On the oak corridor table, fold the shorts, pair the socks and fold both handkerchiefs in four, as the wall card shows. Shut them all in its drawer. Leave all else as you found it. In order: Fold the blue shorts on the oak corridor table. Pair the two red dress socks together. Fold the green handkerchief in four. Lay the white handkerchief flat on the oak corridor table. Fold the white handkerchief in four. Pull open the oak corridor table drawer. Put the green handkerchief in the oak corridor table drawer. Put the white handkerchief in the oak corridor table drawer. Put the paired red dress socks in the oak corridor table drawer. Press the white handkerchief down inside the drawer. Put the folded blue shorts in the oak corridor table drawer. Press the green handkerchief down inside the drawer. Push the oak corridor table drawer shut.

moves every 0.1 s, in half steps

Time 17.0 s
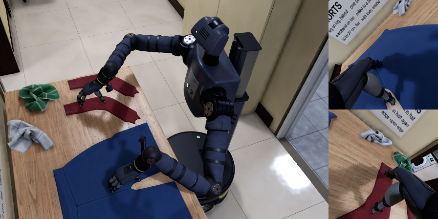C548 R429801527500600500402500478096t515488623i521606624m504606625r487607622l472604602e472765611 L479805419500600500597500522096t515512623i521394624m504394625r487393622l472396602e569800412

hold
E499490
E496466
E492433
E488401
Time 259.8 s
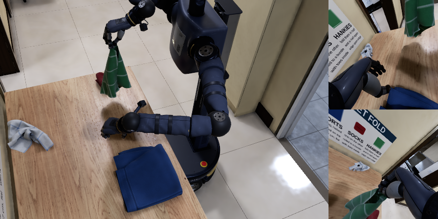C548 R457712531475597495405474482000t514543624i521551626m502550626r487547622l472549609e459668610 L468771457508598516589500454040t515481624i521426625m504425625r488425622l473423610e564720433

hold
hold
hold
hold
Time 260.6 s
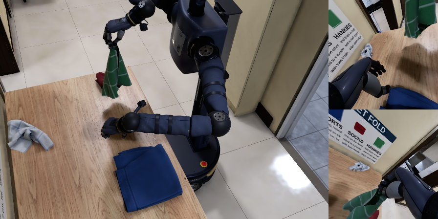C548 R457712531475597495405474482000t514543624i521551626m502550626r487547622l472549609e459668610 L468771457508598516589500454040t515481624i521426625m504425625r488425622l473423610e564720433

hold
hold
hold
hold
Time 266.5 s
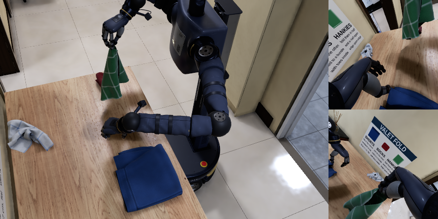C548 R458713531481597483430474433000t513543624i521550626m502550626r487547622l472549609e452678630 L468771457508598516589500454040t515481624i521426625m504425625r488425622l473423610e564720433

R499500502500476500500
R501500503498474499500
R501500503498474499500
R499500502500476500500
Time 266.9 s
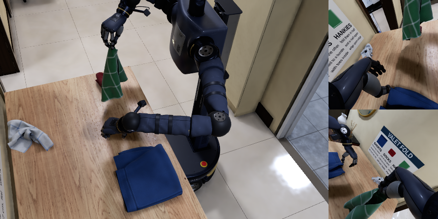C548 R458713531484596479444474422000t513543624i521550626m502551626r487547622l472549609e451683636 L468771457508598516589500454040t515481624i521426625m504425625r488425622l473423610e564720433

R500502500500478500500
R500502500500480500500 L500500500
R500500500500484500500
R499500502498490499500
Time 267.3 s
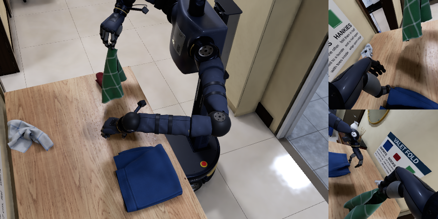C548 R458713531487597477455474415000t513543624i521550625m502551626r487547622l472549609e450686639 L468771457508598516589500454040t515481624i521426625m504425625r488425622l473423610e564720433

hold
R502500501500498500500
hold
hold
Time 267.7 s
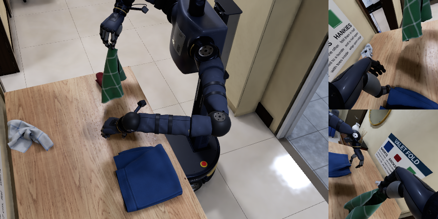C548 R458713531488596477456474414000t513543624i521550625m502551626r487547622l472549609e450687640 L468771457508598516589500454040t515481624i521426625m504425625r488425622l473423610e564720433

hold
hold
hold
hold
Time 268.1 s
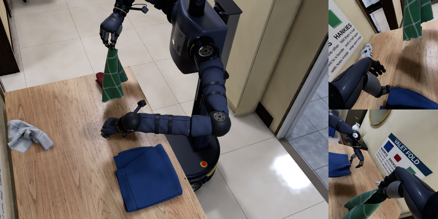C548 R458714531488596477456474414000t513543624i521550625m502551626r487547622l472549609e450687640 L468771457508598515589500454040t515481624i521426625m504425625r488425622l473423610e564720433

hold
hold
hold
hold
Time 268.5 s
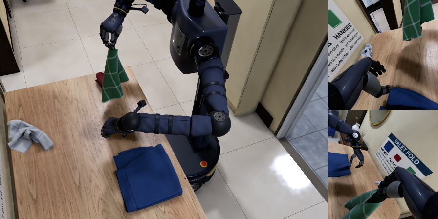C548 R458714531488596477456474414000t512543624i521550625m502551626r487547622l472549609e450687640 L468771457508598516589500454040t515481624i521426625m504425625r488425622l473423610e564720433

hold
hold
hold
hold
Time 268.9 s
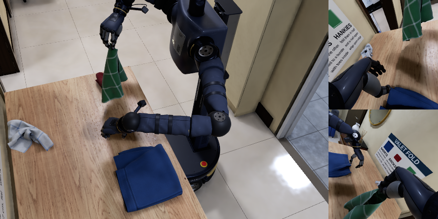C548 R458714531488596477456474414000t512543624i521550625m502551626r487547622l472549609e450687640 L468771457508598516589500454040t515481624i521426625m504425625r488425622l473423610e564720433

hold
hold
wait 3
R492512499503500499500
R484526496505500498500
